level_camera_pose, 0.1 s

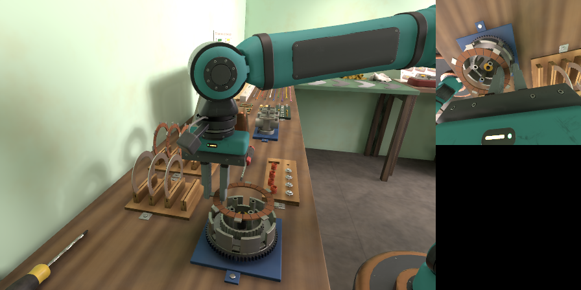R -1 273 411, 0 100 0, -97 0 24, 19. Camera 371, 0 39 92, 100 -1 0
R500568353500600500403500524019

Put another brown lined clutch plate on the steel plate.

R500572353501600500403501523000
